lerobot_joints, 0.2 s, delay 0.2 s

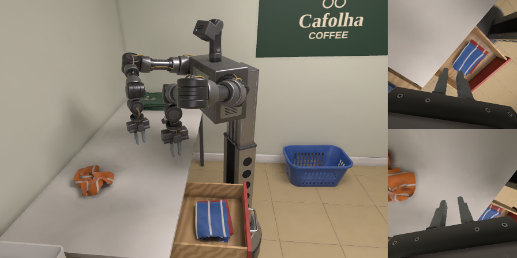R joints 101 3 -111 99 -68 8 84, 472 -31 1011, 0 0 -100, -98 -19 0, 26. L joints 115 41 -114 143 -71 6 -81, 355 263 1073, 0 -1 -100, -100 0 0, 20. Torso joints 826. Base. Camera 607 1258 1723, -29 -84 -46, -94 35 -4
{"right_j1.pos": 101.0, "right_j2.pos": 3.2, "right_j3.pos": -110.9, "right_j4.pos": 98.7, "right_j5.pos": -68.1, "right_j6.pos": 8.1, "right_j7.pos": 84.1, "right_grip.pos": 23, "left_j1.pos": 115.0, "left_j2.pos": 41.2, "left_j3.pos": -113.9, "left_j4.pos": 143.1, "left_j5.pos": -70.8, "left_j6.pos": 5.9, "left_j7.pos": -81.0, "left_grip.pos": 18, "t1.pos": 825.8, "forward.pos": 0.0, "left.pos": 0.0, "turn_left.pos": 0.0}

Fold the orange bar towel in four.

{"right_j1.pos": 101.2, "right_j2.pos": 3.3, "right_j3.pos": -110.7, "right_j4.pos": 99.6, "right_j5.pos": -68.2, "right_j6.pos": 7.9, "right_j7.pos": 84.8, "right_grip.pos": 23, "left_j1.pos": 115.3, "left_j2.pos": 41.2, "left_j3.pos": -113.7, "left_j4.pos": 144.0, "left_j5.pos": -70.7, "left_j6.pos": 6.0, "left_j7.pos": -80.2, "left_grip.pos": 18, "t1.pos": 825.7, "forward.pos": 95.8, "left.pos": 0.1, "turn_left.pos": 0.1}
